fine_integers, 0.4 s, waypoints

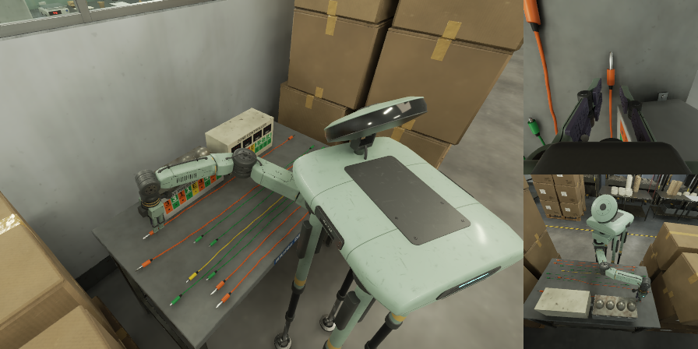R 466 626 52, 11 11 -99, 88 46 15, 30. Base. Camera -331 499 952, 69 -28 -67, -36 -93 3
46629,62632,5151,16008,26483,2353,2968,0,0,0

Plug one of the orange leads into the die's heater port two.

46831,63060,2082,15999,26482,2473,0,-13,-13,0
